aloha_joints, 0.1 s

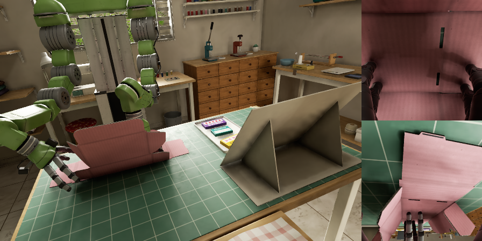R joints 12 11 43 44 155 146 -76, 531 -165 30, -14 56 -82, -97 -24 0, 126, tips 19 -98 129, 18 99 131, -18 99 131, -18 -99 131. L joints -17 9 19 88 122 142 50, 519 75 16, 12 1 -99, 1 100 1, 126, tips 18 75 146, 18 -78 145, -18 -74 147, -18 74 147. Torso joints 732. Base. Camera 1206 88 453, -89 19 -41, 25 96 -9
[-0.292, 0.161, 0.340, 1.530, 2.128, 2.484, 0.869, 1.00, 0.018, 0.075, 0.146, 0.018, -0.078, 0.145, -0.018, -0.074, 0.147, -0.018, 0.074, 0.147, 0.217, 0.197, 0.754, 0.773, 2.703, 2.556, -1.324, 1.00, 0.019, -0.098, 0.129, 0.018, 0.099, 0.131, -0.018, 0.099, 0.131, -0.018, -0.099, 0.131, 0.732, 0.000, 0.000, 0.000]

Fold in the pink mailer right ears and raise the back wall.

[-0.303, 0.149, 0.293, 1.541, 2.166, 2.405, 0.931, 0.97, 0.020, 0.071, 0.148, 0.018, -0.072, 0.148, -0.018, -0.073, 0.147, -0.018, 0.074, 0.147, 0.216, 0.206, 0.749, 0.767, 2.703, 2.556, -1.322, 1.00, 0.019, -0.102, 0.127, 0.018, 0.102, 0.129, -0.018, 0.102, 0.129, -0.018, -0.102, 0.129, 0.730, 0.000, 0.000, 0.000]
